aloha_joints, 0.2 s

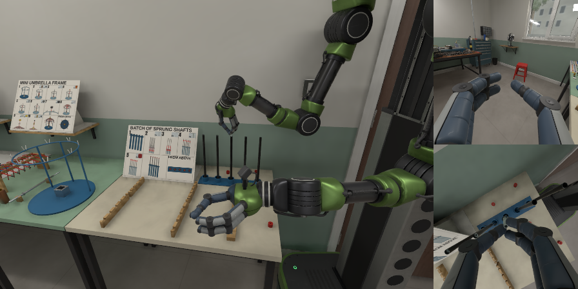R joints -7 11 112 -38 -98 -160, 512 -270 1023, -20 -26 -94, -82 57 2, 0, tips 0 -7 145, 12 9 147, -12 4 145. L joints 12 -13 109 66 -25 26, 604 332 1045, 87 49 -8, 49 -87 -3, 16, tips 0 17 146, 12 -16 147, -12 -16 146. Torso joints 699. Base. Camera 562 679 1364, 1 -92 -40, -100 -1 -2
[0.213, -0.219, 1.897, 1.147, -0.443, 0.460, 0.13, 0.000, 0.017, 0.146, 0.012, -0.016, 0.147, -0.012, -0.016, 0.146, -0.118, 0.201, 1.947, -0.660, -1.714, -2.791, 0.00, 0.000, -0.007, 0.145, 0.012, 0.009, 0.147, -0.012, 0.004, 0.145, 0.699, 0.000, 0.000, 0.000]

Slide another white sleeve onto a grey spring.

[0.213, -0.219, 1.897, 1.147, -0.442, 0.460, 0.13, 0.000, 0.017, 0.146, 0.012, -0.016, 0.147, -0.012, -0.015, 0.146, -0.016, 0.188, 2.002, -0.465, -1.716, -2.783, 0.00, 0.000, -0.002, 0.143, 0.012, 0.000, 0.143, -0.012, 0.004, 0.145, 0.699, 0.000, 0.000, 0.000]
